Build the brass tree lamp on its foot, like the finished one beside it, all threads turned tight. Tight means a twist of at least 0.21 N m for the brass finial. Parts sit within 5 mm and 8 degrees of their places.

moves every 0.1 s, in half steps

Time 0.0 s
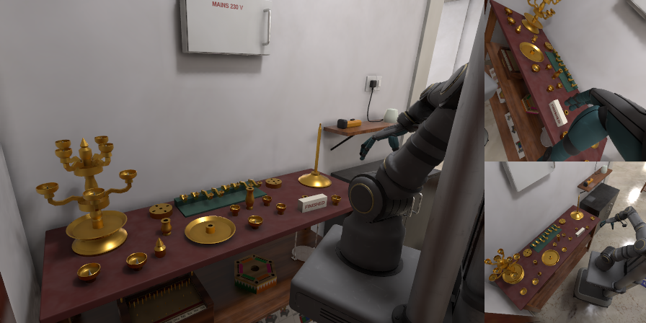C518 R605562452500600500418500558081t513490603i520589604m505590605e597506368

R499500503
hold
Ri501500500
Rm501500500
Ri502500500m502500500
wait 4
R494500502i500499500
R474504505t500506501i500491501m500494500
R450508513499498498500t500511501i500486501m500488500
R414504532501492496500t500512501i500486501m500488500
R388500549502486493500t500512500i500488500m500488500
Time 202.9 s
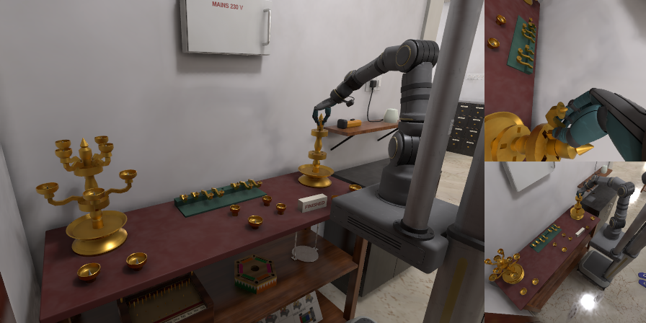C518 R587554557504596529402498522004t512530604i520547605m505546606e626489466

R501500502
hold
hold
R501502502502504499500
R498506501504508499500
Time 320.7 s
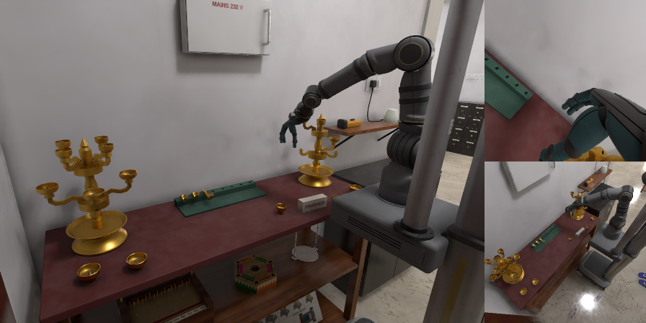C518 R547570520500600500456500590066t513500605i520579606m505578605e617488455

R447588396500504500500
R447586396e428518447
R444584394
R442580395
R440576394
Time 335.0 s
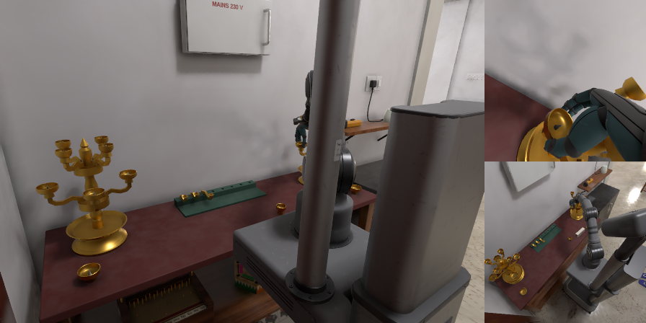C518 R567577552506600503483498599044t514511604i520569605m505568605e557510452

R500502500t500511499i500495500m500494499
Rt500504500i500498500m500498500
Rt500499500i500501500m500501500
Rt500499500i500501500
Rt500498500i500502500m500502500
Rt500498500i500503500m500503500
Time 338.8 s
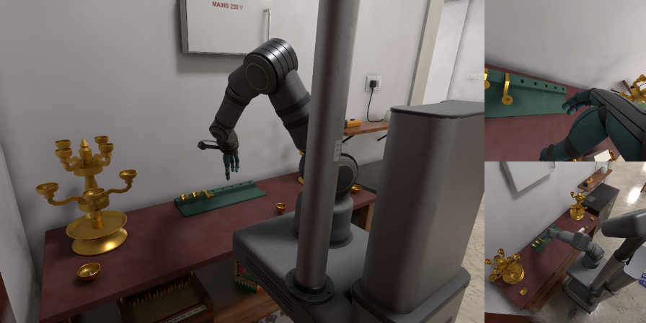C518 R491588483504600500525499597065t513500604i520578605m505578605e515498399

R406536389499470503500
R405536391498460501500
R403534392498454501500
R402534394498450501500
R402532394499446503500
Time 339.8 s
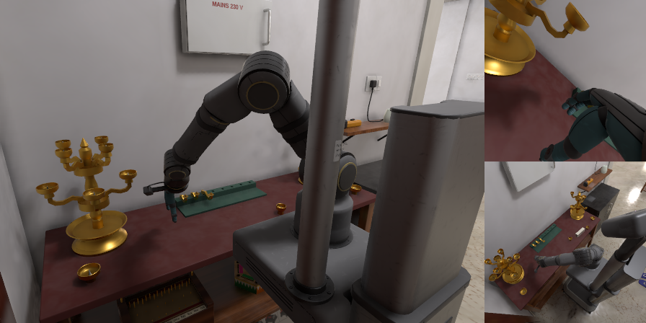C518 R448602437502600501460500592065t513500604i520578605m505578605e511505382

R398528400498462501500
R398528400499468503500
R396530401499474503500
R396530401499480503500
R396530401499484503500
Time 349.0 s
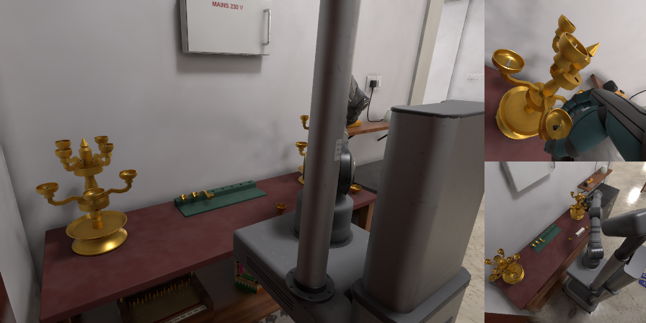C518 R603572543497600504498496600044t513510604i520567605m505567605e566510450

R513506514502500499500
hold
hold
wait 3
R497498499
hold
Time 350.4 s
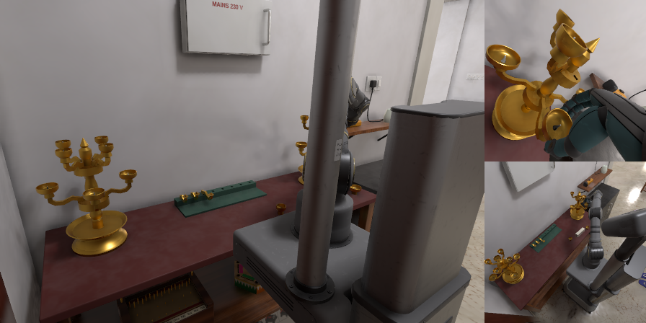C518 R604573544497600505498495600044t513510604i520567605m505567605e567512452

R501512496
R501514497
R500514500
R498512501
R498508501
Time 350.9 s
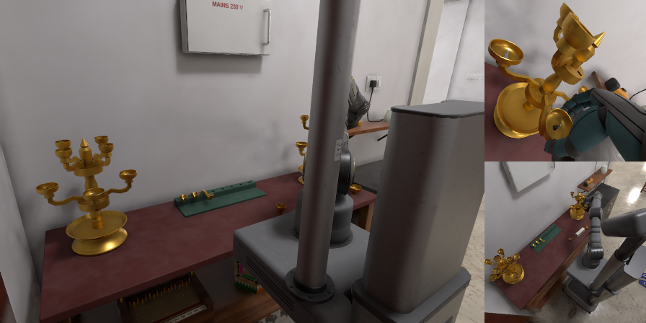C518 R604576544497600505498495600044t513510604i520567605m505567605e567513452

hold
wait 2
R500500500t501511499i499493499m500495499
Rt500504500i500498500m500498500
Rt500499500i500501500m500501500
Rt500499500i500502500
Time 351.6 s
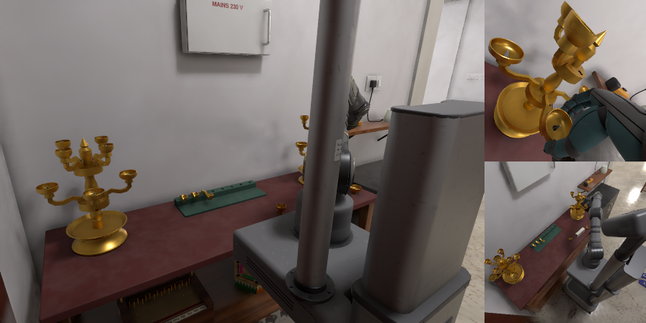C518 R605577544497600505498495600046t513509605i520567605m505567606e568513452

Rt500499500i500502500m500502500
Rt500498500i500503500m500503500
Rt500496500i500504500m500505500
Rm500504500
Rt500498500
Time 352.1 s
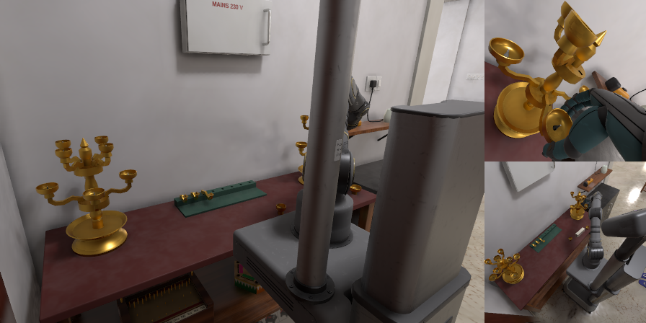C518 R604577544497600505498495600055t513505605i520572605m505573605e568513452

Ri500501500
R496498499t500498500i500503500m500503500
R482490496t500497500i500504500m500504500
R466480495
R458474494
R459474493
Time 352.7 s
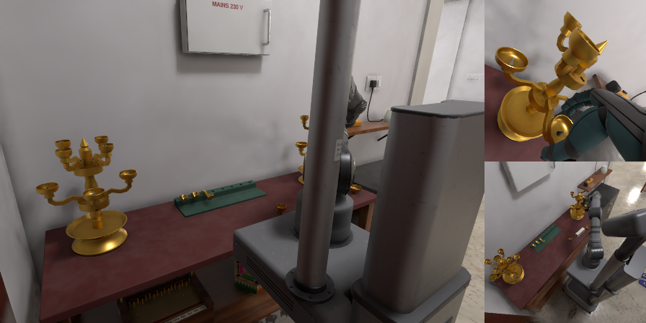C518 R600575543497600505498495600062t513502605i520576605m505577605e565510450

R473482495
hold
hold
hold
R493492479500506500500t500502500i500498500m500497500
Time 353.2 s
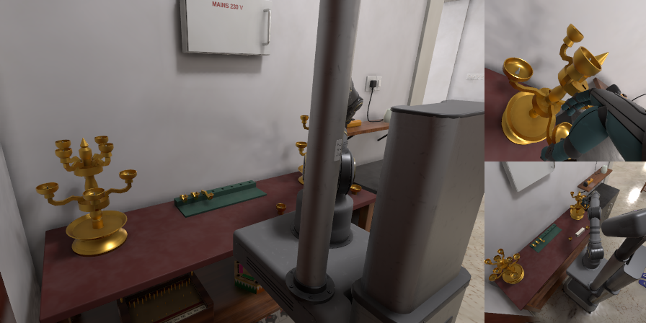C518 R597572542497600505498495600062t513502605i520576605m505577605e563508449

R484486455498514501500t500508500i500492500m500492500
R455480427498524501500t500512500i500488500m500488500
R424482414498530501500t500511500i500489500m500488500
R390488420499534503500t500510500i500488500m500488500
R369494433499536503500t500510500i500495500m500494500
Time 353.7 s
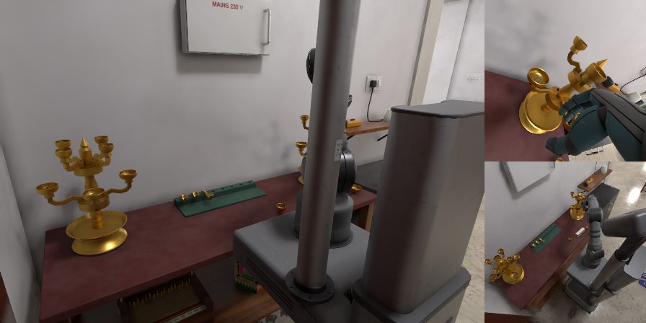C518 R583569528497600505517496598034t513515605i520561606m505561606e553496435

R358504450499536503500t500508500i500494500m500494500
R353512460498536501500t500503500i500496500e410488447
R351520467496536501500i500498500m500498500e395504460
R350524472499536503500t501508498i499494499m500495498e378518466
R351528473501538502500t500502500i500499500m500499500e369534469
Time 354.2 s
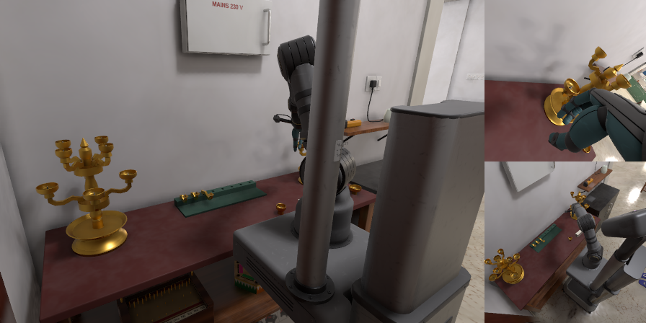C518 R553573519497600504543498590020t513523604i520556605m505556605e534493424

R352532475501538502500
R354538477501538502500
R354542477501536502500m500501500
R357548478501536502500
R357552478499534503500
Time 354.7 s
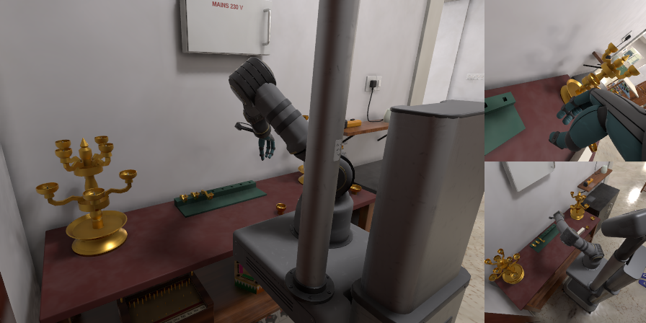C518 R522582514497600505565498576022t513522605i520556606m505557605e507506418

R359556479499532503500
R361558478499532503500
R364560480501530502500
R364564480501528502500
R366566479501524502500
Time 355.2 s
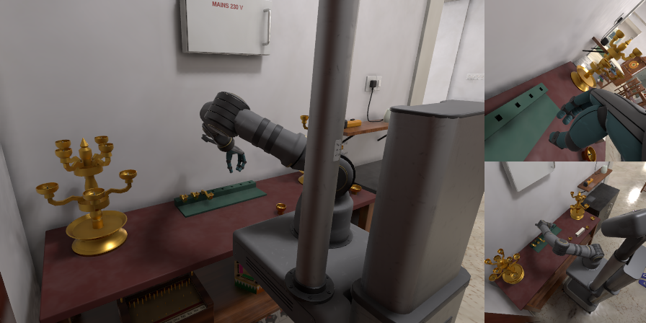C518 R492594510497600506581499559022t513522605i520556606m505557605e493524416

R368568480499518503500
R375572482499512503500
R388572484
R418562488
R447546493
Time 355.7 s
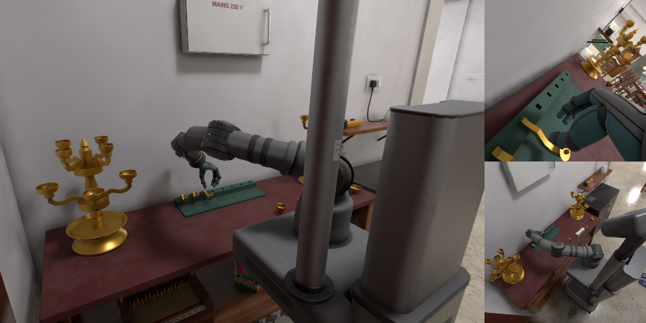C518 R469609506497600506585499553022t513522605i520556606m505557605e489541423

R473526497
hold
R498502501
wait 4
R503498503
hold
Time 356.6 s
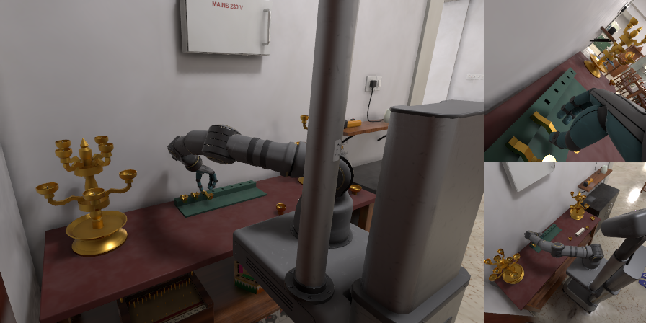C518 R466611506497600505585500553022t513522605i520556606m505557605e490544424

hold
hold
hold
R504516499
R504532499t500501500i500499500
R504540499m500498500
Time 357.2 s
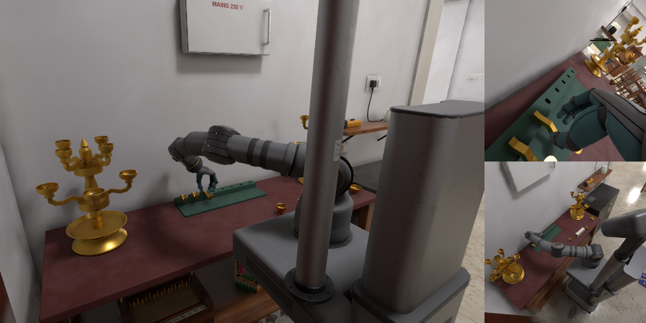C518 R467613506497600505585500553022t513522605i520556606m505557605e489545424

R504534501
R504522501
hold
hold
Rt500503500i500497500m500497500
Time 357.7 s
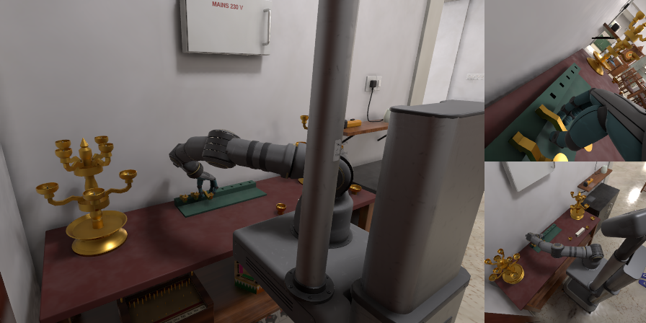C518 R467618506497600506585500553019t513523605i520555605m505555605e489548425

Rt500506500i500494500m500495500
Rm500495500
Rt500506500i500494500m500495500
Rt500505500i500494500m500495500
Rt500505500i500494500m500495500
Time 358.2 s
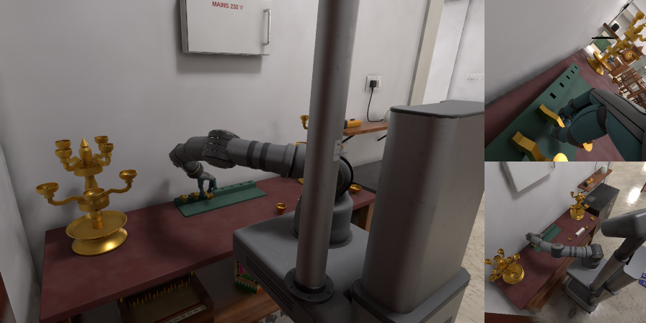C518 R467618506497600505585500553006t513530605i520548606m505548606e489548425

R500500500t500501500i500497500m500499500
Rt500506498i499497499m500499499
Rt501511496i498496498m500497498
hold
R503496501t501511497i499494498m500495498
R503484501t501510497
R503470501
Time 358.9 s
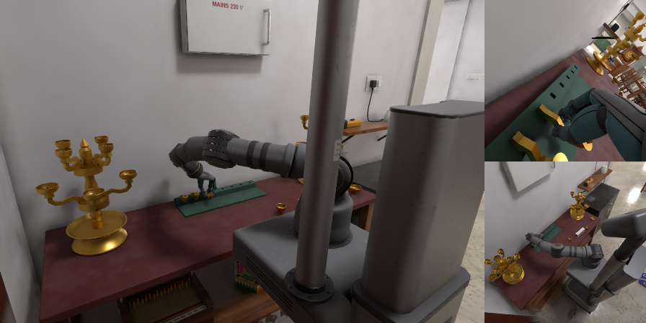C518 R467617506497600505585500553004t513531605i520547606m506547605e489547425

R501460502
R500460500
R500472500
hold
hold
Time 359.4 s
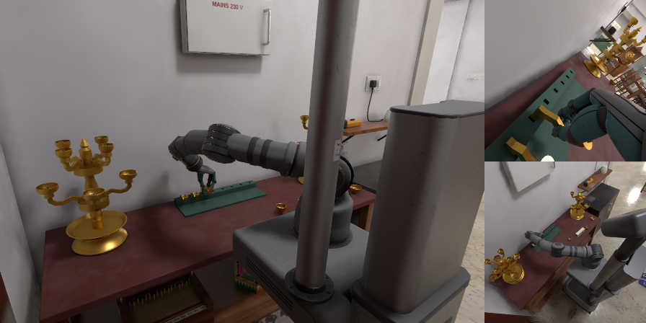C518 R467611506497600505585500553004t513531605i521547606m506547605e489544424

R503498501
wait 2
R502474499500490500500
R502446499500478500500e498462465
R502404495500458500500
R500376489499442498500
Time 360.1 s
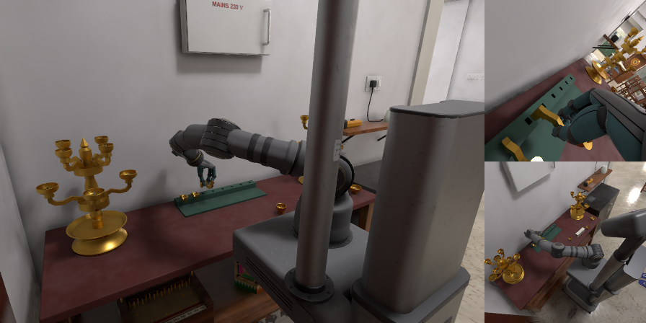C518 R467604506496600505578500562004t513531605i521547606m506547605e489538419

R500360483499428498500
R502360480499422496500
R501366478499418496500
R498372477499416496500
R495372474499416496500
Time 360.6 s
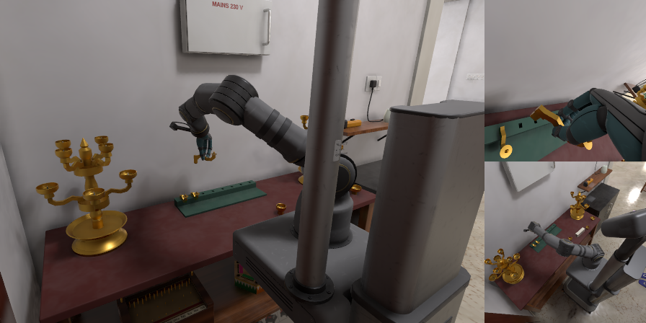C518 R467575502496600502533499595004t513531605i521547606m506547605e499513407

R493372473501416497500
R488368472501416497500
R485366469501418497500
R484368465501420497500
R483376464501428497500
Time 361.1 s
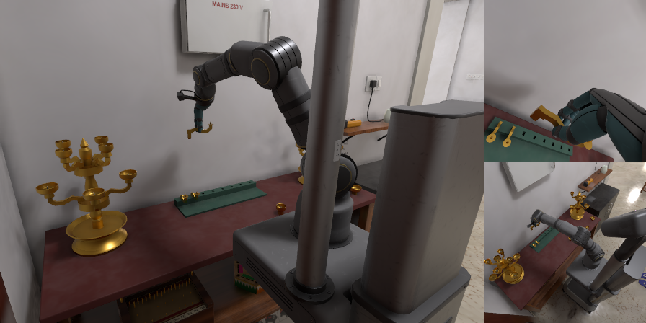C518 R464547495497600501473499596004t513531605i521547606m506547605e521495407

R486402467501446497500
R490432472499464498500
R494464483500482500500
hold
hold
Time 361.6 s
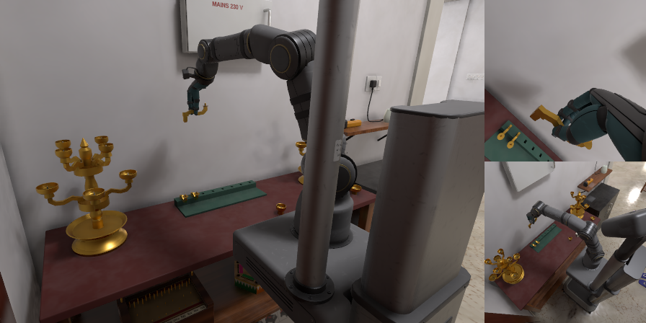C518 R462533489498600501448498586004t513531605i521547606m506547605e529491408

hold
Rt502510497m499495498
hold
hold
hold
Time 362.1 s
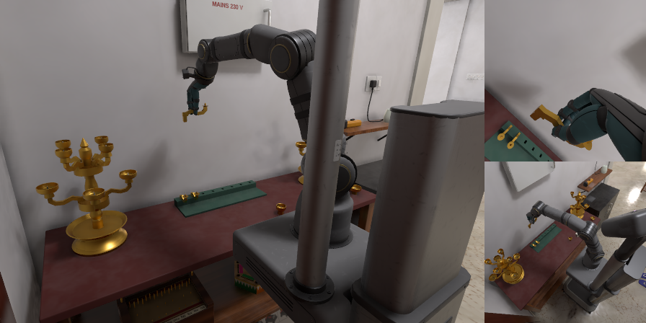C518 R461533489498600501448498586004t513531605i521547606m505547606e529491408

R501500502
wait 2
B500498500
B500493500
R503500501 B500486500
B500479500
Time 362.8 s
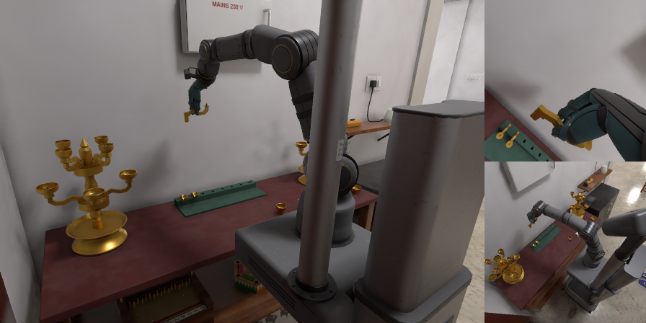C518 R463534491498600501448498586004t513531605i521547606m505547606e531491410

B500471500
B500464500
B500457500
B500452500
B500446500
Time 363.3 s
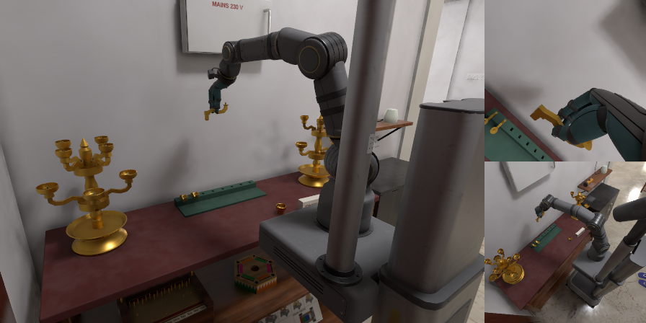C518 R481534502498600501448498586004t513531605i521547606m505547606e548491420

B500441500
B500437500
B500434500
B500431500
B499428500
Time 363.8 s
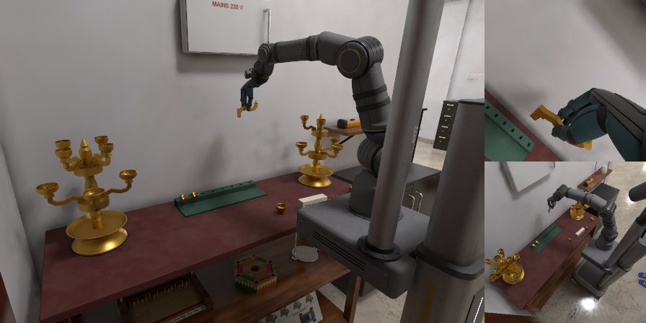C518 R509534520498600501448498586004t513531605i521547606m505547606e577491438

B499427499
B500427499
B500427500
B500428500
B500430500
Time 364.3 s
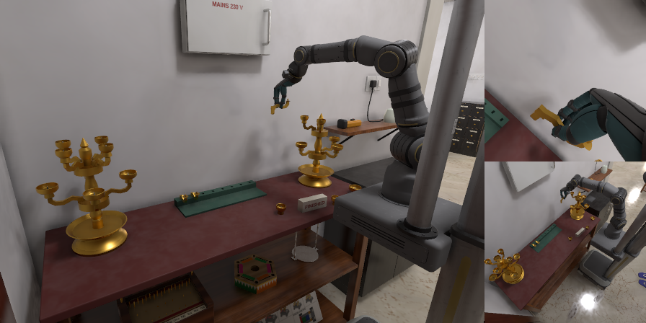C518 R543534540498600501448498586004t513531605i521547606m505547606e610491459

B500433500
B500436500
B500440500
B500445500
Ri498493498 B500450500
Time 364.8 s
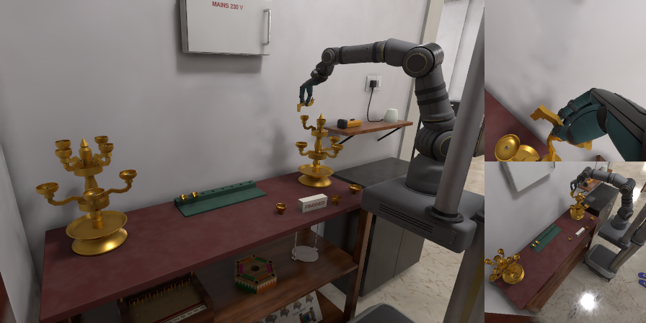C518 R571534558498600501449498586004t513531605i521547606m505547606e639491477

B500456500
B500463500
B500470500
B500476500
B500484500
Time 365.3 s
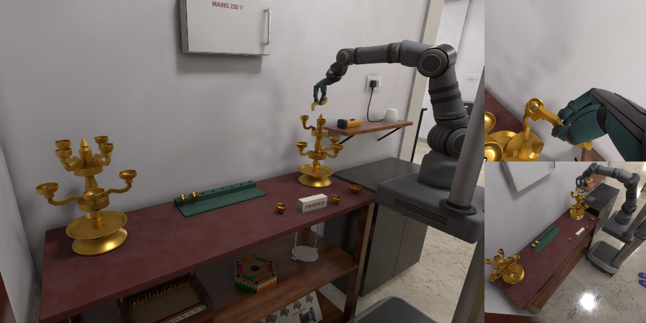C518 R587534568498600501448498586004t513530605i520546606m505547605e655491487

B500492500
hold
hold
hold
hold
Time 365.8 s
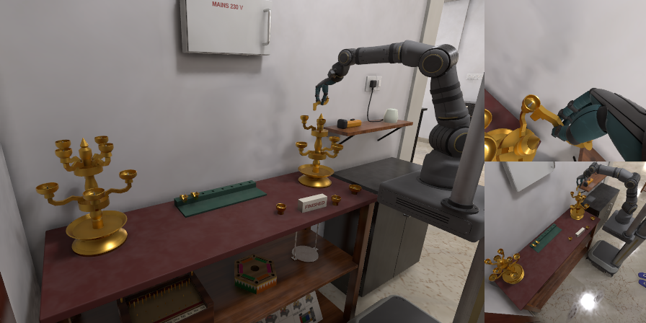C518 R589534569498600501448498586004t513530605i520546606m505547605e656491488

hold
R501498502
R497496503
R489494504500498500500e495502510
R481490507500496500500e491506518
R474488511500496500500e490508527
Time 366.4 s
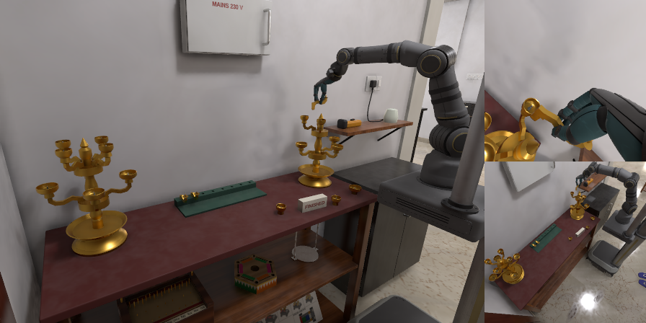C518 R587533570498600501447498585004t513530605i520546606m505547605e655492489

R468486517500496500500e487510534
R467484522e485512541
R470482529e487516549
R478478533e491518552
R486472539e494520555
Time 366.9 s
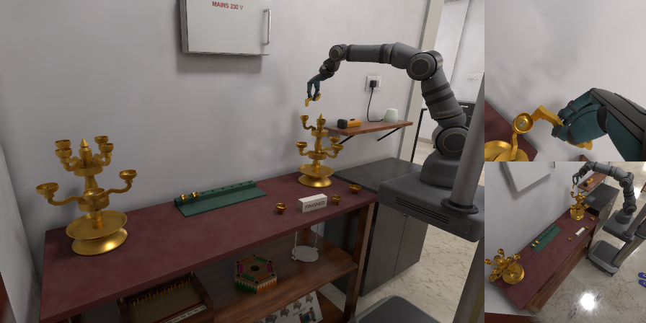C518 R580529575498600501446498584004t513530605i520546606m505547605e652495498

R495470540501502502500e497518552
R503470539501504502500e499518547
R509474533e500514538
R510480522500504500500e500510525
R506488513
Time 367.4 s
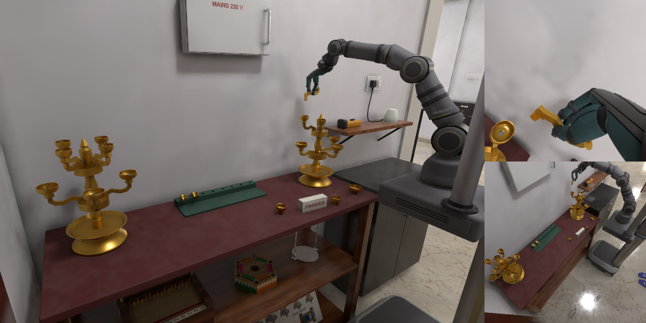C518 R581524582498600501448498586004t513530605i520546606m505547605e652498507

hold
hold
hold
R514514504
R530534507
R555554517
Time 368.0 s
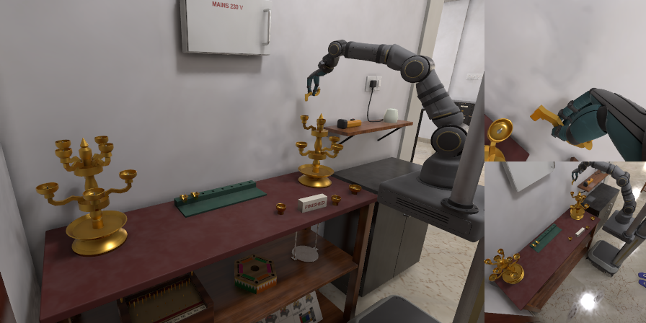C518 R583526582498600501449498586004t513530605i520546606m505547605e654497507

R567570528500498500500
R542590530500486500500
R500608525500470500500
R463620515502450499500
R450620509502434499500
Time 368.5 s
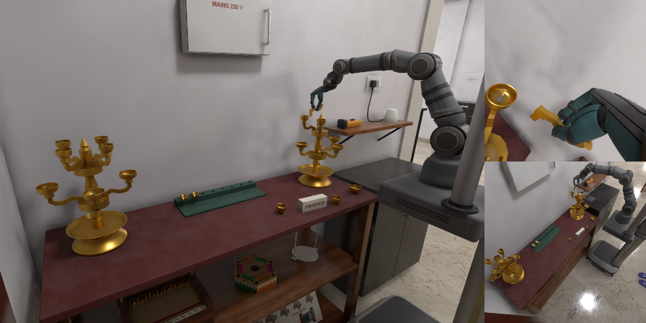C518 R588546587498600501436498577004t513530605i520546606m505547605e658496509

R454606501504426499500
R463588498504422499500
R473568495503420501500
R480556492503418501500
R489548491503418501500
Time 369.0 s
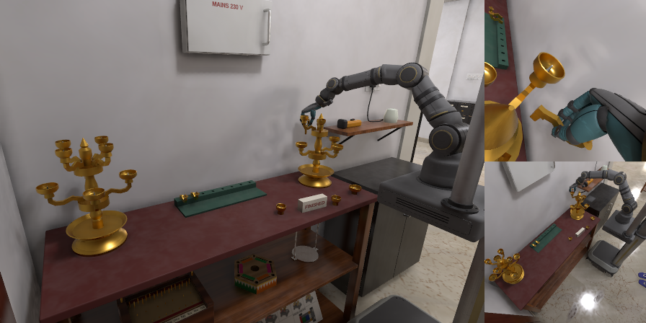C518 R580565587499600502405498531004t513530605i520546606m505547605e658505523

R494544487503418501500
R499542484501418502500
R504542480501420502500
R511544477501424502500
R516546473503430501500
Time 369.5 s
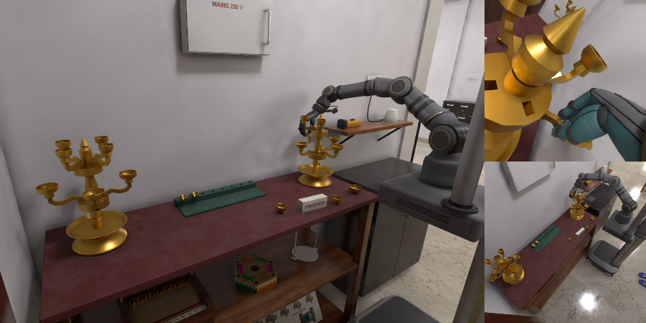C518 R579574583496600502404497473004t513530605i520546606m505547605e657519534

R517542477503448501500
R513534483501468502500
R507520491
R504508494500494500500
hold
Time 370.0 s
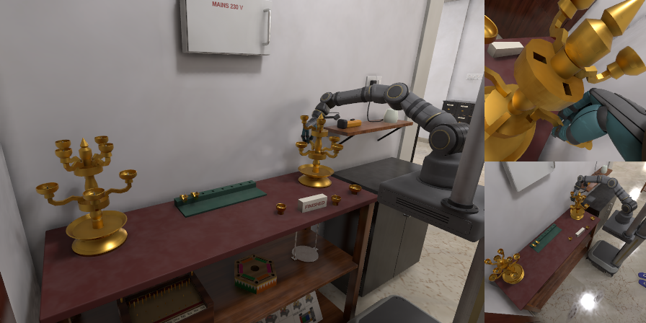C518 R581581580495600502413497450004t513530605i520546606m505547605e657524537

R502498499
hold
hold
R501502502497500499500
R501504502496498499500
R501508502
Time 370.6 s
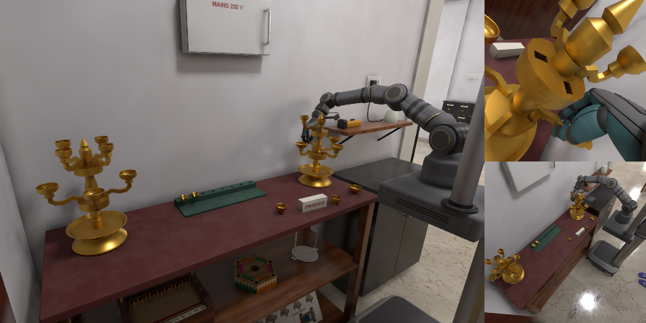C518 R581581580496600501414497450004t513530605i520546606m505547605e656525537

R501508502496498501500
R502510499
R502510499
R502512499t501509497i498493497m500496498
R500510500
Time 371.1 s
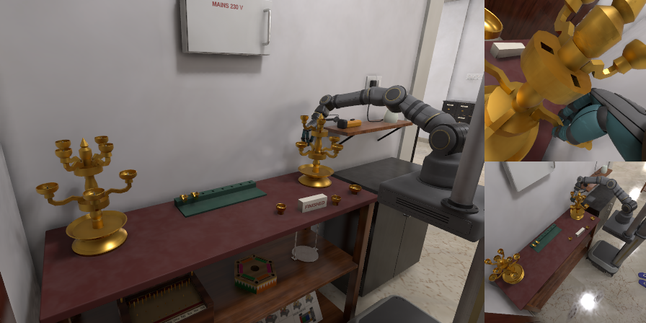C518 R581584580495600500414495449004t513530605i520546606m506547605e656526538

hold
hold
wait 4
R502498499
hold
hold
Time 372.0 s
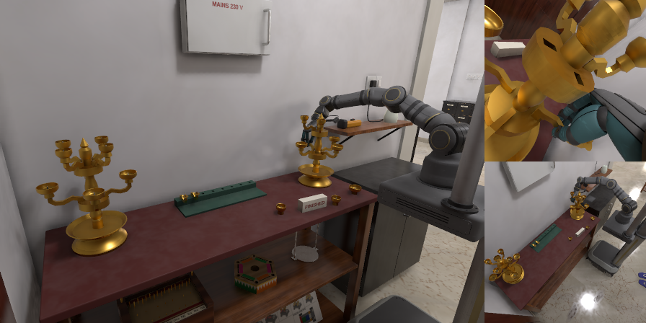C518 R581585580495600500414496449004t513530605i520546606m506547605e656527538

hold
R500502500499500498500
R500506500
R500512500499502496500
R500514500499502496500
R500514500501502496500
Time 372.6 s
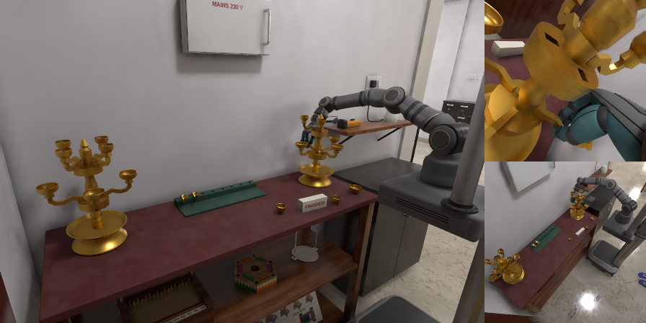C518 R581586580497600499414497450004t513530605i520546606m506547605e655528538

R500512500501502496500i499495498
hold
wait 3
Rt501505499i500497499m500498499
Rt500499500i500499500m500499500
Ri500501500m500501500
